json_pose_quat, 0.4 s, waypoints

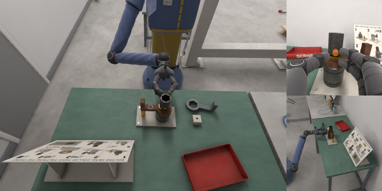R 878 -67 996, 100 3 0, 3 -100 0, 22, tips 0 -23 176, 15 22 178, -15 22 178. Base. Camera 1331 -135 1634, -56 -6 -83, -7 100 -2
{"arm": {"position": [0.878, -0.067, 0.996], "rotation": [0.009, -0.709, -0.011, -0.705], "gripper": 0.022, "thumb": [0.000, -0.023, 0.176], "index": [0.015, 0.022, 0.178], "middle": [-0.015, 0.022, 0.178]}, "base": [0.000, 0.000, 0.000]}

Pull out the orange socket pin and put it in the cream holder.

{"arm": {"position": [0.900, -0.066, 0.996], "rotation": [0.009, -0.709, -0.014, -0.705], "gripper": 0.014, "thumb": [0.000, -0.018, 0.176], "index": [0.015, 0.017, 0.178], "middle": [-0.015, 0.017, 0.178]}, "base": [-0.001, 0.000, -0.001]}
